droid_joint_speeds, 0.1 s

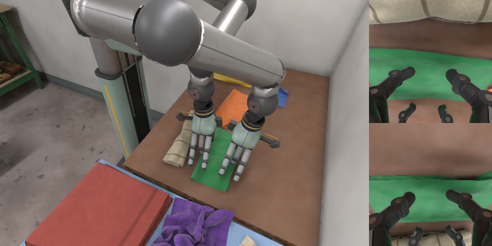R joints 102 29 -127 96 -63 15 -118, 506 -196 845, -15 -1 -99, 5 -100 0, 44, tips 0 -31 145, 23 103 129, 0 30 147, -23 103 129. L joints 86 -23 -104 73 -79 -9 100, 408 -202 845, 14 1 -99, -5 100 0, 44, tips 0 32 145, 23 -100 131, 0 -30 146, -23 -101 131. Torso joints 731. Base. Camera 565 -669 1429, -33 63 -70, 89 45 -2

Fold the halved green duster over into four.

[-0.06, -0.02, -0.01, -0.02, 0.04, -0.04, 0.01, 0.66, 0.000, 0.000, 0.000, 0.000, 0.000, 0.000, 0.000, 0.000, 0.000, 0.000, 0.000, 0.000, -0.04, 0.00, -0.03, 0.02, 0.02, -0.04, 0.02, 0.65, 0.000, 0.000, 0.000, 0.000, 0.000, 0.000, 0.000, 0.000, 0.000, 0.000, 0.000, 0.000, 0.000, 0.000, 0.000, 0.00]
